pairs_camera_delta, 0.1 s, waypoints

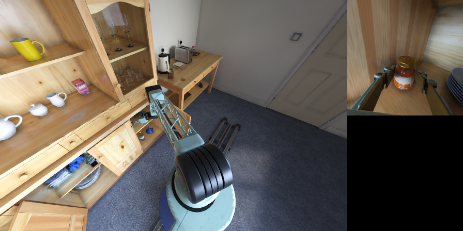R -539 68 1399, -94 24 24, -2 -75 67, 70. Camera 1584, 0 -67 -74

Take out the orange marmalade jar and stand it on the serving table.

position x=+14 y=-8 z=-13 rotation rx=+0.0 ry=+0.2 rz=+0.2 grip=-10
